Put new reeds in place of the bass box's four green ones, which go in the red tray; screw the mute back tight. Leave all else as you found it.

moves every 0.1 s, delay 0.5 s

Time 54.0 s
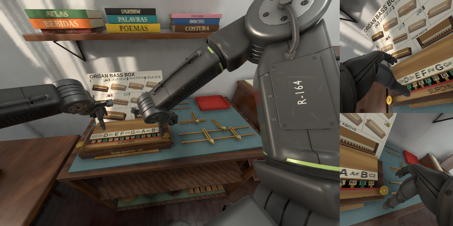C540 R496592336500600500546500589074t513495604i520580606m505584605r491534555l482533551e545503312 L429584338500600500535500406074t513505604i520420605m505416605r492466555l482467550e391529256 E476540

Rt500502500i500499500m500498500r501500500l501500500 L469508483501527499500t500498500i500501500m500502500r501500500l500499500
Rt500496500i500503500m500501500r500500501 L479505488501519500500t500504500i500497500m500499500r500500501
Rm500503501l500500501 L489502493500511501500m500497501r500500501l500500501
R501499500500501500500e495496497 L496501496499506501500
Re495496496
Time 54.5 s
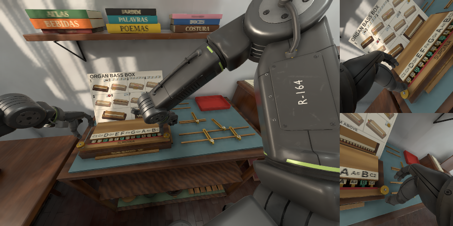C540 R496592336500600500545500589051t513507605i520570605m505572605r491534555l482533550e545502311 L411589328500600499481499402052t513493605i520430605m505428605r492466555l482467550e378539237 E476540

R501499499500500500500 L501499500500500500500
hold
hold
hold
hold
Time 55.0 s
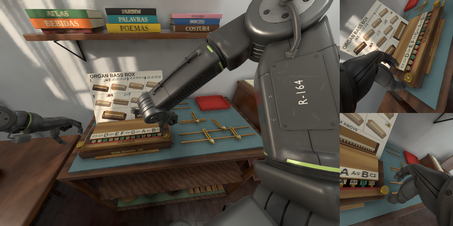C540 R496592336500600500546500589048t513509604i520570605m505570605r492534556l482533550e545502311 L401591323500600500454500411049t513491604i520430605m506430605r492466556l482467550e376544231 E476540

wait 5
R502500500 L502498499
hold
hold
hold
R501502500500505500500t500504500i500497500m500497500 L502501499500505500500t500496500i500503500m500503500
R501505500500510500500t500506500i500495500m500495500 L502502499500510500500t500494500i500505500m500505500
R501510500500518500500i500495500m500495500 L501505499500518500500i500505500m500505500
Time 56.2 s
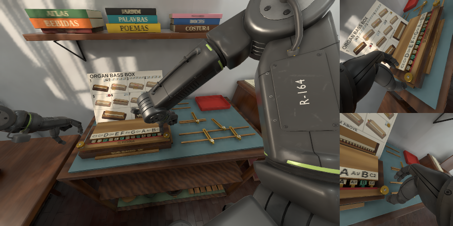C540 R496591336500600500546500589049t513509604i520570605m505570605r492534556l482533550e545501310 L402591324500600500454500411049t513492604i520430605m506430605r492466556l482467550e376544231 E476540

R501514500500524500500t500504500i500495500m500495500e473506504 L501507500500525500500t500495500i500505500m500505500
R501517500501529500500t500510499i500495500m500495499r500500499l500500499e470508504 L501510500500534500500t500489499i500505500m500505499r500500499l501500499
R501517500501529500500t500501500i500499500m500498500r500500499e472511505 L502511500500541500500t500499500i500502500m500502500r499500500l501500500
R501517500500524500500t500510498i500495499m500494498e479514507 L502513500500546500500t500491498i500506499m500506499r500500499
R502517500500517500500t500497500i501500500m500501500r500500501l501500500 L503512501500546500500t500504500i500499500m500499500r500500501e516509539
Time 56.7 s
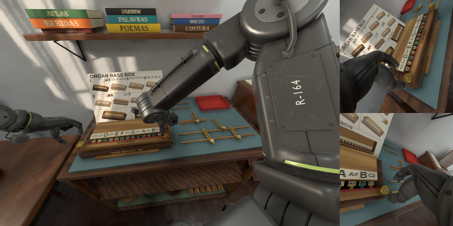C540 R496592337500600500550500586043t513512604i520568605m505568605r492534556l482533550e543502310 L402591323500600500450500414044t513489604i520433605m505432605r492466556l482467550e375545231 E476540

R502518500500509500500r500500501 L503511500500542500500e518499538
R502518499i500502501m500503501 L504510500500536500500m500497501e521482535
R501512499 L502510500500526501500e521474531
L501510500501518501500e519475526
L500513499
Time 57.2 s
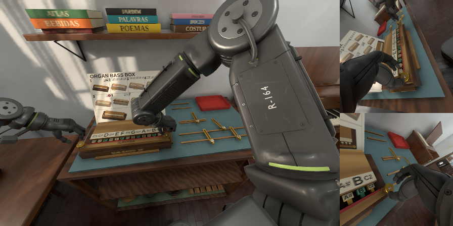C540 R496600337500600500580500560029t513519604i520562605m505561605r492534555l482533550e533506313 L402596323500600500413500451029t513480604i520439605m505439605r491466555l482467550e378550241 E476540

L500515499500504501500
L500512499
hold
hold
hold
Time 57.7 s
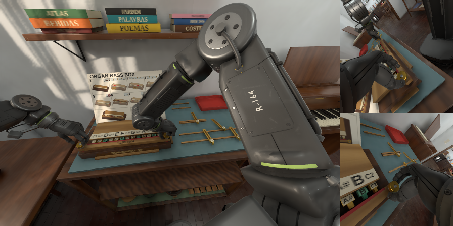C540 R496606337500600500585500553034t513516604i520562606m505563605r492534556l482533550e529510314 L403602324501600500400501502034t513484604i520437605m506437606r492466556l482467550e386544254 E476540

Rt500502500i500496499m500498500 Lt500498500i500502500m500503499
Rt500508500i500494499m500492500 Lt500492500i500508500m500509499
R501499500t500510500i500495500m500489500 L501499499500499500500t500496500i500504500m500504500
Rt500506500i500496500m500495500 Lt500493499i500502499m500502499r500500499l500500499
R501499499500499500500t500503499i500498500m500499499 Lt501485496i499504498m499505497r500500497l500500498
R501500499500495500500t501514496i499494498m499494497r500500498l500500499 L502499499500495500500t502476492i499509497m499510496
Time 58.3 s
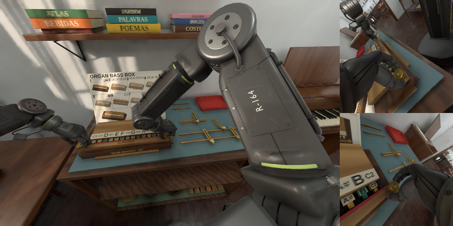C540 R496606337500600500584500554034t513516604i520562606m505563605r492534556l482533550e529510315 L402606324500600500400500503034t513484604i520437605m506437606r492466556l482467550e387544256 E476540

R501500500500475501500t502523492i498489497m499489495l500500498e512497501 L502499499500476500500t503476492r500500497l500500498e487502480
R502499500500452501500t502525491i498488496m499488495r500500497e530497505 L502499499500453500500t503476492i499510498m500511497l500500498e476505460
R502499499500436501500t502525491i499488497m500487495l501500498e547500508 L502498499501438501500t503476492r500500498
R501499498500431500500t502526490r500500498l501500498e568517517 L502498499501433500500i499511497m500511496r500500498l501499498
R501499498500433500500r500500498e583535521 L502499499501436500500t504477492r500500498e490477464
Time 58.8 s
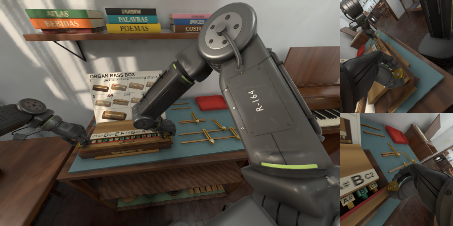C540 R496606337500600500584500554024t513521605i520558605m506558606r492534556l482533550e529510315 L402606324500600500400500503024t513480604i519443604m505443604r492466555l482467549e387544256 E476540

R501500499500438501500t500525491i498488496r500500498l500500498e590549518 L502499500501440499500r500500498l500500498
R501499499500445501500e583553509 L502499500502446499500
R501499500501451501500t500524491r500500498l500500498e571550500 L502499498502453499500r500499498l500500498e519453507
R502500500501456501500e558545495 L502499498501458499500e514471507
R501500500500457501500e548540491 L502499498500460500500e502497504
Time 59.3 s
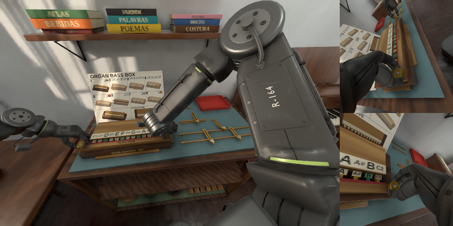C540 R496606337500600499531501595020t515523604i520556605m505556605r492534552l483533547e544510318 L402606324498600499420498440022t512478604i520444605m505443605r492466551l482466546e380542242 E476540

R501500499499453501500r500501498l500501499e539533489 L502500499500455500500e493519504
R502500499499447501500 L501499499501448501500t507477492i498511497m500513496r499499499l500499499e491533509
R502500499500444501500e515509493 L500499499501445501500e497529519
R501500500500445502500 L500499499501445501500
R501500500500446502500 L501499499501446501500e518499537
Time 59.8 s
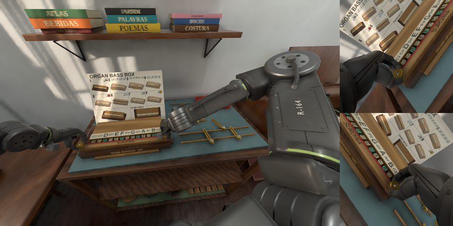C540 R496606337501600500449501586020t514523604i520556605m505557605r492533549l482533544e576530321 L402606324500600499488499401021t511478604i520444604m505443604r492466548l482466543e382525237 E476540

R501500500499442502500 L502500499500443501500e532482546
R500500500499435501500 L502500499500438501500e549467554
R500500499498430501500t499524491m500486495r500501499l500501499 L502500499499433501500e563462557
R500499499498431501500t499519493i498490497m500489496r500501500l500501500 L501499499499433501500t501482494i498511497m499510496r500499500e565471552
R500499499498450501500t500508498i499496499m500496499 L501499499500452501500t500493498i499504499m500504499
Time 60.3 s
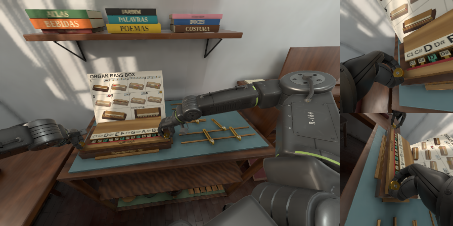C540 R496606337502600500403502524020t513523604i520556605m505557605r492534548l482534543e588539317 L402606324501600499560499420022t514477604i520443605m506443605r491465547l482465542e382535242 E476540

R500499499499477501500t501500500i500501500m500500499r500499500l500499501 L501499499500478501500t499500500i500499500m500499500r500501500
R500499498500514500500t500499500i500501500m500501500r500499500l500499500 L501499498500513501500t500501500i500499500m500499500r500501500e502492497
R500500498500545499500t500498500i500501500m500501500 L501499498500542500500t500501500i500498500m500498500
R501500498500563500500t500498500i500502500m500502500 L501499498500561500500t500502500i500498500m500498500e463500464
R500499499500569500500t500494500i500504500m500504500r500500501l500500501 L502500498500567499500t500504500i500496500m501496500e443523451
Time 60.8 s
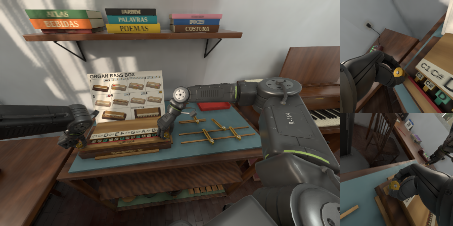C540 R496606337501600501426501433021t513523604i520556605m505557605r492535547l482535543e577546325 L402606324501600499600499502021t515477604i520443605m506444605r491465547l482465542e401523264 E476540

R499498499500566501500t499495500i500505500m500504500r500500503l501499503 L501500499501564499500m501497500e438542446
R498498497500561501500i500503500e518491487 L499499499501558500500e445550447
R499499496500558501500i499500500m501500500r500500505l501499505e512510494 L498499499502556500500e458546450
R500499498501561501500i500499500e504517501 L498499499501558500500i500502500
R500498501502564501500r500500503 L498499499501561499500t499501500m499501500r500500502l501502502
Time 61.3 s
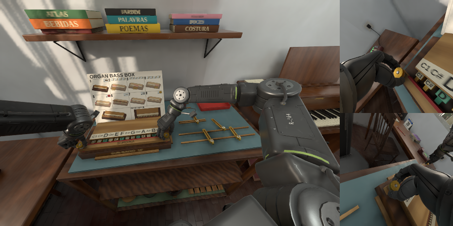C540 R496606337501600500418501442026t514521604i520559605m505560605r492534548l482534543e581546322 L402606324500600499600500491026t515479604i520440605m505440605r491465547l482465542e401519261 E476540

R499497502502564501500m500499500 L498499499501560499500i500501500r500501505l500502504
R498498501502561501500r500500502l500500501e461493521 L498499500502558499500l500501503e492517487
R498499500502560500500e446475522 L498499501502556499500t499501500r500500503l500500502e493530495
R499499499501560499500e428450516 L498499501501557499500r500500503l500500501
R500499500501563499500e414431505 L499499499500560498500r500500502l500500501
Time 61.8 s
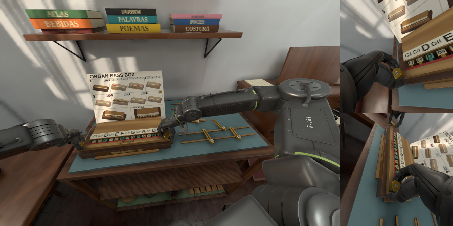C540 R497606336502600498410503544035t513516604i520563605m505563605r492534553l483532549e589544318 L403606324500600498542499409034t515483604i520437605m506436605r491465547l482465542e380536239 E476540

R502498500502567498500e407428492 L500499499500565498500r500500502l500500501
R502497501502564497500e413441483 L502498499501562497500r500500502l501500501
R502497501502553497500e431460481 L503498500501551498500l501500501
R502497500501542498500e449474482 L503498500500539498500l500500501
R502498499500535499500e460482484 L504499499499533500500l500500501e517499532
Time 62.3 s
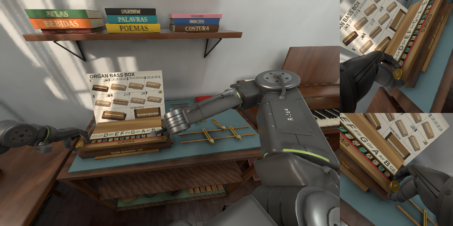C540 R496606337499600498474502597034t513516604i520563605m505563605r492534555l482532550e571538325 L402606324498600499463498407034t513484604i520438605m505437605r491466552l482467546e376545233 E476540

R501498499500531500500t499502500i500498500m500497500e469490488 L503500499499530500500t499499500i500502500m500502500l500500502e521480533
R500499500500521500500t499507500i500492500m500492500 L502499499500520501500t499493500i500507500m500508500e517475525
R501499500i500493500m500494500 L500497500500509501500i500506500m500506500
Rt501507499i499497499m500497499r499500499l500501499 Lt501493499i499502499m500502499r500500499
Rt502514496i499495498m500494497r499500497l500500498 Lt501485496i499504498m500504497r500500497l500500498
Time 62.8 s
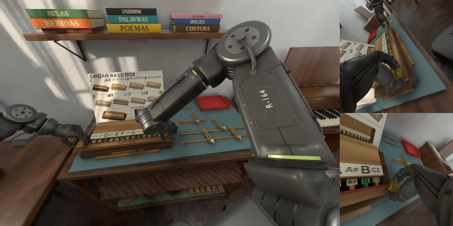C540 R496606337500600500565500576034t513516604i520563605m505562605r492534556l482532550e539515320 L402606324500600501403500475034t513484604i520438605m505437605r492466555l482467548e381553247 E476540

Rt502521493i498492497m499491496 L501499499500499500500t502477492i499509497m499509496l501500498
R501499499500496500500r500500498l501500498 L502498499500496500500t502477492i499510497m499510496
R501499500500477500500t502521493i499489497m500489496r500500498l501501498 L502498499500478500500t502476492i499511497m499512496r500500498l501499498
R502499500500454500500m500489496r500500498e518489496 L502498499500456501500m500512496r500500498
R502499500500437500500r500500498l500500498e536492500 L502499499500439501500t501479493i499509498m500511497r500500498l500500498e476494453
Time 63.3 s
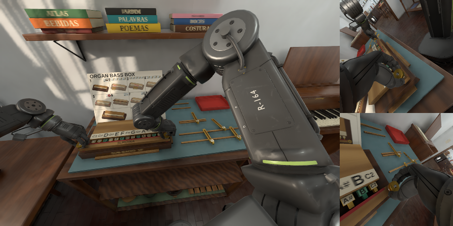C540 R496606337500600500584500554024t512520604i520557605m505557606r492534555l482533550e532512317 L402606324500600500400500503025t513481605i520443605m505442605r492466555l482467550e386546255 E476540

R501499499500431500500t503524491i499489497m500489496r500500498l500500498e560508510 L501498499501433500500t501483495i499507499m500509497r500500498l500500498
R501499499500433501500t503525491r500500498e579530518 L501498500501435499500t502481493i498508498m500511496r500500498
R501499499500438501500r500501498l500500498e588546517 L501499500502440499500t502478492i498510497m500513495r500499498l500500498
R501499499500444501500r500501498l500501498e583552510 L502499500502446499500t502477492r500499498
R501499499501452501500e570550502 L501499499501454500500l500499499e518453506
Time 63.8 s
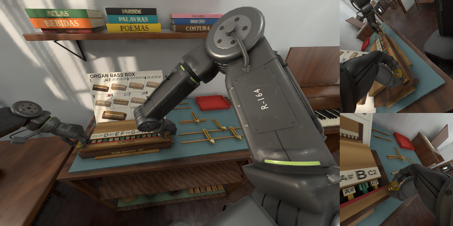C540 R496606337500600499575500566021t512522604i520557605m505556605r491534552l483533547e535510316 L402606323500600499401500487021t513478604i520445604m505443604r492466552l482466547e383545250 E476540

R501499499501458501500e557544496 L501499498500460499500t502476491r500499499l500499499e514470508
R500499499500460501500i498488496m499488495r500501499l500501499e546539492 L501499498500462500500e504494504
R500500499500456501500e540535490 L501499498500458500500e495515502
R501500499499449501500 L500499499501451501500e492530508
R501500499500445501500e517510492 L499499499501446501500e495532516
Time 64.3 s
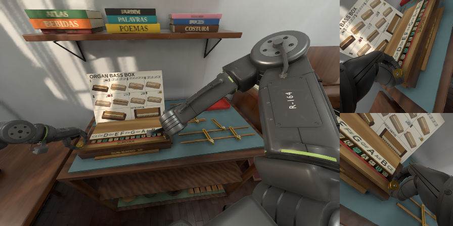C540 R496606337501600499485501599021t512523604i521557605m505556605r492534549l482533544e565522322 L402606324499600499454499411021t513478604i520445605m505443605r492466549l482466544e379532236 E476540

R501499499500445501500 L499499499501445501500
R500499499500446502500 L499499498500446501500e515504535
R500500499500443501500 L500499498500444501500t503479492i498511496m499514494r500499499e527487543
R500500499499437501500 L501499498499439501500e543472552
R500499498499432501500 L501500497499434501500e558464556
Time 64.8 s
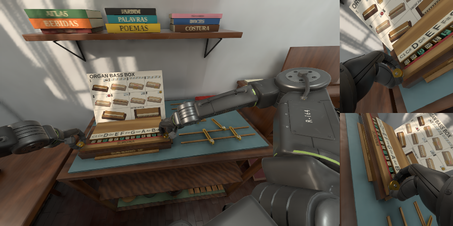C540 R496606337501600499420502560020t512523604i520557605m504556605r492536547l482535542e586538318 L403606324501600499525499403021t511476604i520445605m505441605r492465548l482465543e381530238 E476540

R500499498498429501500t501522492m500489496 L501499497499432501500t500480493i498512497m500513496e567467554
R500499497499443501500t500511497i499494499m500495498 L501498497499446501500t499490498i499506499m500506499e553481540
R500499497499467500500t500499500i500499500m500499500 L501498498499469501500t498500500i500501500m500499500
R500499497500503499500i500501500m500501500 L501498497499503500500t499501500i500499500m500498500
R501500497500536499500t500499500i500502500m500501500 L501499497499535500500t499501500i500498500m500498500
